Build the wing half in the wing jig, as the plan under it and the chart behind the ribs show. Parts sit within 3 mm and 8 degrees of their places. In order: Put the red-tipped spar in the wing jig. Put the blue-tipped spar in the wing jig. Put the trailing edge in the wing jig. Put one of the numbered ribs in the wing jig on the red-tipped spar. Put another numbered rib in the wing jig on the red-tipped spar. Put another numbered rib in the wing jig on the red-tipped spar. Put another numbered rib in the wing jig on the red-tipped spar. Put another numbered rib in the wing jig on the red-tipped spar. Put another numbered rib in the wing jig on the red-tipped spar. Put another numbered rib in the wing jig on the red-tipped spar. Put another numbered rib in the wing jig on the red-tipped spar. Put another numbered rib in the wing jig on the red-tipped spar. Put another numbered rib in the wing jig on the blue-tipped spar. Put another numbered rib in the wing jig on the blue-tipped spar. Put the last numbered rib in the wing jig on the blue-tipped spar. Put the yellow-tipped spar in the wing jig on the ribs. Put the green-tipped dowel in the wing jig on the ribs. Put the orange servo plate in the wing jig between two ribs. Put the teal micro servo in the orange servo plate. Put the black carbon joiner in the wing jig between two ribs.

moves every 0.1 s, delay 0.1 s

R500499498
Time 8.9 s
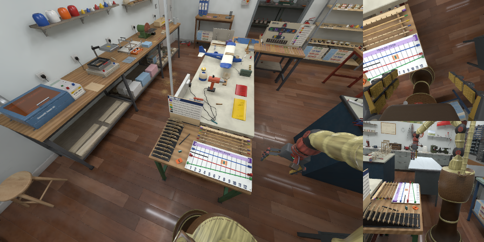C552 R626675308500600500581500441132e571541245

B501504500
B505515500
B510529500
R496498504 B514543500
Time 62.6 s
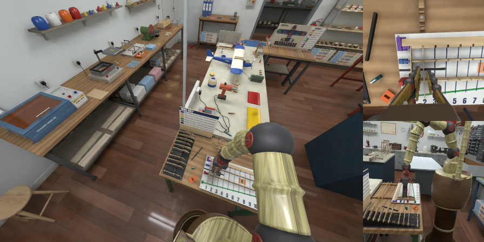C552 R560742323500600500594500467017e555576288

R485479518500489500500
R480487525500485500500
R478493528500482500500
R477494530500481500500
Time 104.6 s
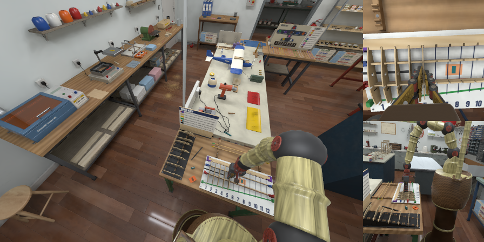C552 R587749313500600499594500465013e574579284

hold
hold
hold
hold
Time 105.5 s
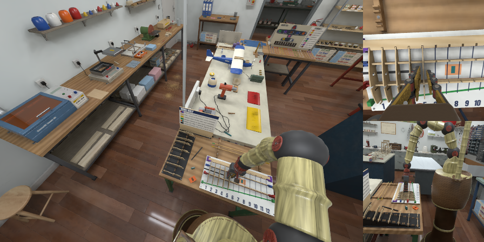C552 R587747313500600499594500465017e574578283

R487472511500493500500
R478479519500489501500
R470488526500485501500
R466493529500482500500
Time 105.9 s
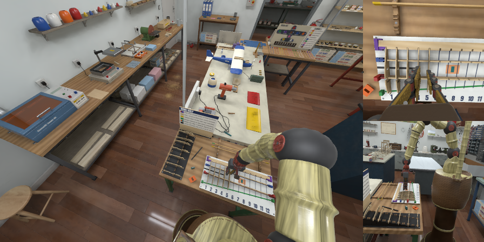C552 R581736319500600500597500474017e568570281

R465495531500481500500
R465494531500481501500
R464495529501481501500
R464495530501481501500
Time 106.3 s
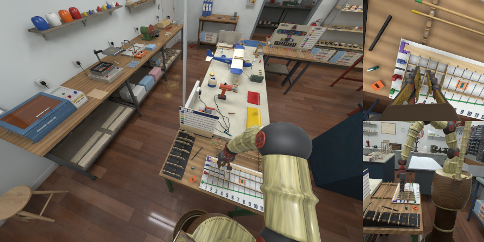C552 R568734331500600499600500501017e558571285

R465494530501482501500
R465494531501482501500
R465494531501481500500
R464495530500481500500
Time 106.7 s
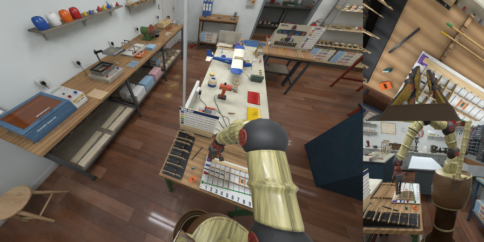C552 R553733345500600499596500528017e549573290

R464495530500481501500
R465495530501482501500
R465494530501482501500
R465494530501481500500
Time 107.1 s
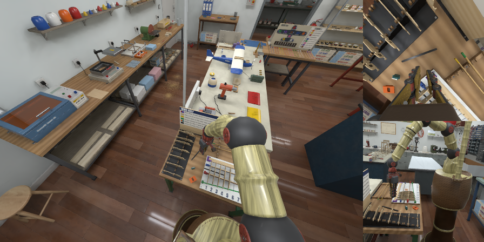C552 R536731359500600499583500555017e538578296

R465494530501481500500
R465495530501482501500
R465494530501482501500
R465494530500481501500
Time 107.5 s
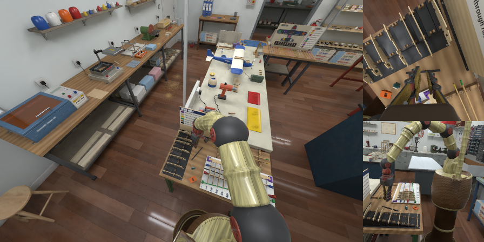C552 R522730373500600499565500576017e531584301

R465494530500481500500
R466496529501482500500
R471500524501485501500
R478504518501488501500
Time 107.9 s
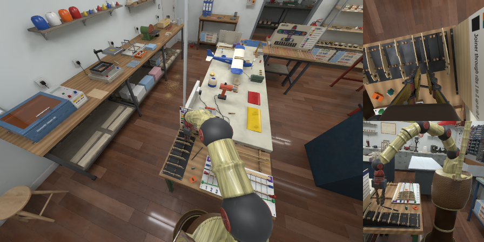C552 R509728384501600499545501589017e525591305

R488507510
R495507503501497500500
hold
R500499498
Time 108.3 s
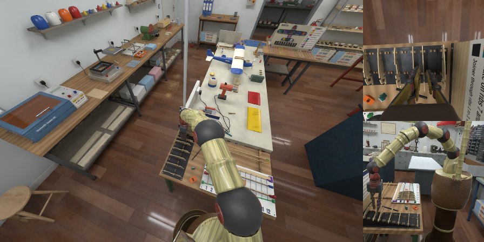C552 R503732390500600499535501594017e522597308

hold
hold
R501502499
R501507499
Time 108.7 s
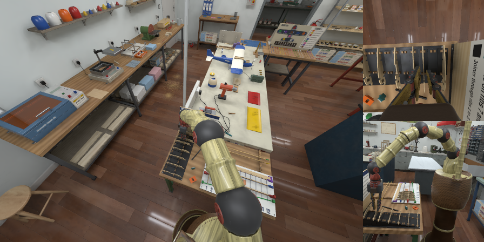C552 R503732390500600499534500594017e522597308

R501512498
R501513498
R501511498
R500507498
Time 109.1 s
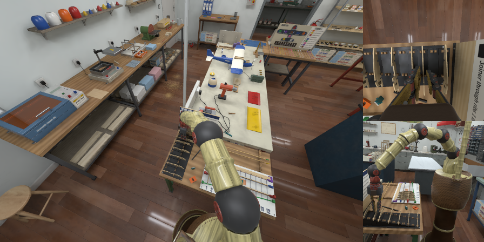C552 R503737390500600499534501594017e521601309

R500501498
hold
R501497498500500500483
hold
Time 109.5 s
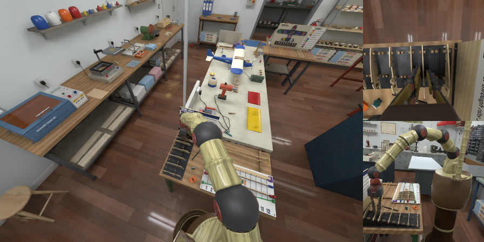C552 R503739390500600500534500594017e521602310

R500498499
hold
hold
hold
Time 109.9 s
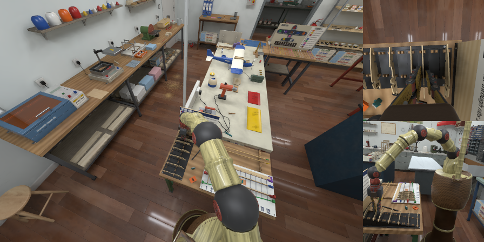C552 R503739390500600499534501594009e521602310

hold
hold
hold
hold
R500492498
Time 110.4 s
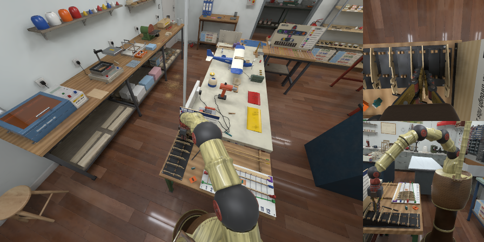C552 R503739390500600499534501594002e521602310

R501486498
R501481498
R502481497500501500500
R507479492500504500500
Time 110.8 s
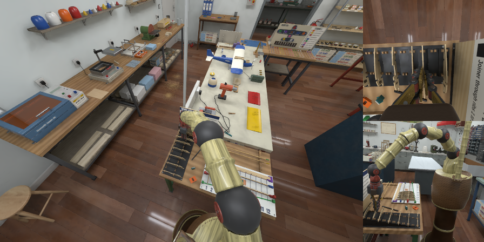C552 R503734389500600499535501594002e522599309

R515478487500507500500
R526485477500512501500
R534494470499516501500
R539500467499518500500
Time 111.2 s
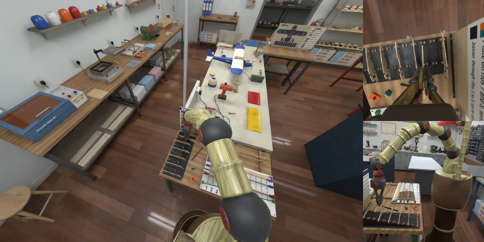C552 R513728381499600500550501587002e528588303

R539502467498518499500
R539503466498518500500
R539503466499518500500
R539502466499519499500
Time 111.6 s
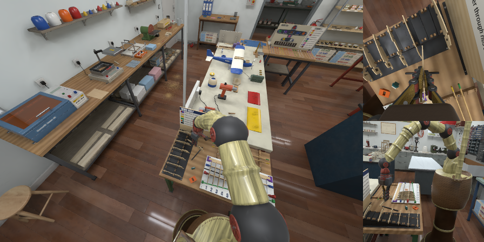C552 R527729370499600498568502573002e534583300

R539501465498519499500
R539501466499518499500
R539502466499518500500
R539503466499519500500
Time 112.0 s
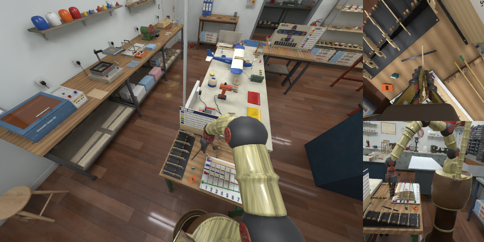C552 R543731356499600498585502552002e542577295

R539503466498519499500
R539502466498518499500
R539502466498518499500
R539502466499518499500
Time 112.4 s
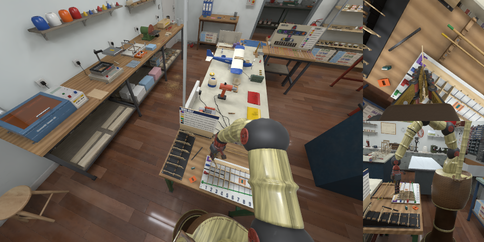C552 R559733342498600496596503527002e552574291

R539502465499518499500
R539502465499519499500
R539502466498519499500
R539503466498518498500
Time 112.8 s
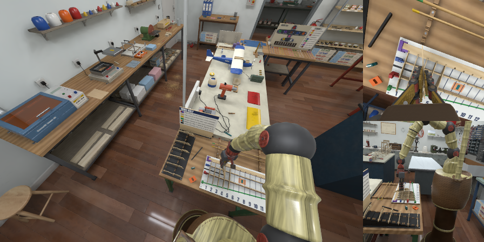C552 R574734328497600496600503500002e562572285

R539503467498518498500
R537503468499518498500
R534505470499516499500
R526510477499511499500
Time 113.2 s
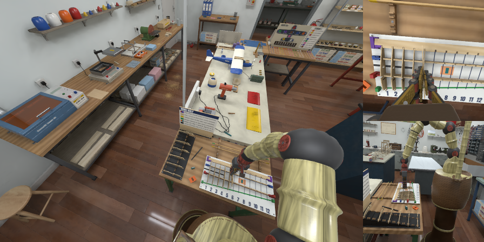C552 R590736315497600495597501474002e573571280

R516514485499507499500
R507514494
R502510499500501499500
R500504499
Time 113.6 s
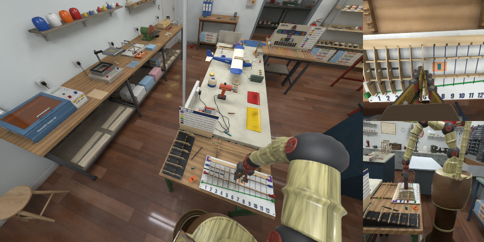C552 R595742310497600494594501465002e579575280

hold
R500498498
hold
hold
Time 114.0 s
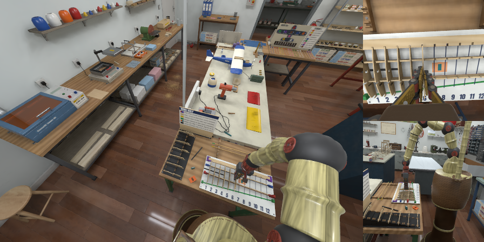C552 R596743310498600494594500465002e579576280

hold
hold
R500499500
hold
hold
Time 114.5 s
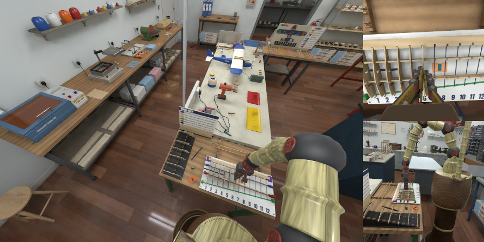C552 R596743310497600494594500465002e579576281

hold
R500500498
R500501497
R500503497
R500504499
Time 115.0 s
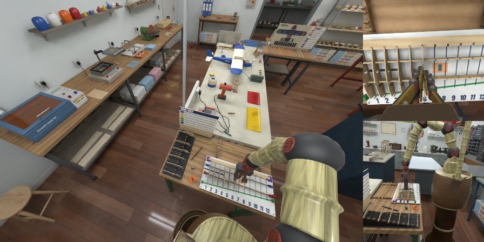C552 R596744310497600494594500465002e579577281

R500504500
R501503500
R501503499501500500500
R500504498502500499500
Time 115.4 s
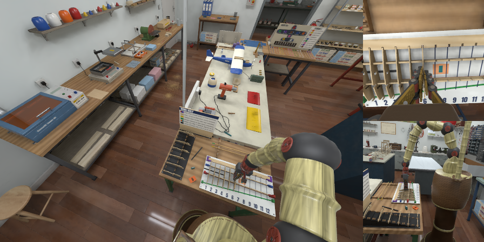C552 R596746311497600494594500465002e580579282

R499505497504500499500
R499504498505500498500
R500502497
R500500498
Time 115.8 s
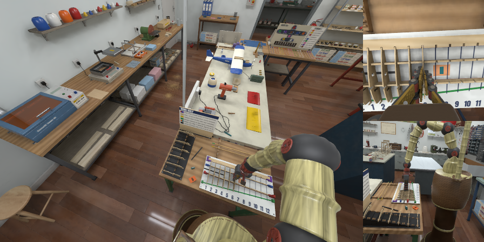C552 R595748310500600499594500465002e580580282

hold
hold
R500500499500500500511
hold
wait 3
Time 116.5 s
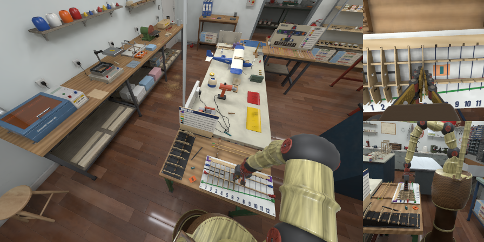C552 R596748311500600499594500465004e580580282

R500498498
hold
hold
hold
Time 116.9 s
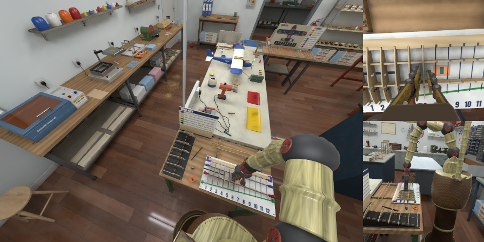C552 R595749310500600499594500465017e580580281

hold
R501494499
R500488499
R498478499500499500500
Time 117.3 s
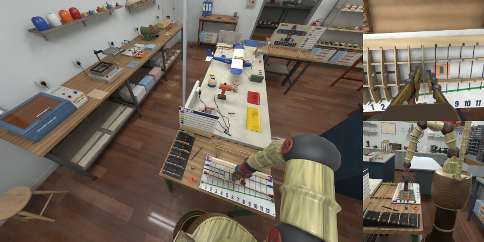C552 R595747310500600499594500465017e580579281

R493472499500497500500
R483474500500493500500
R471482500500488501500
R461492501500484501500
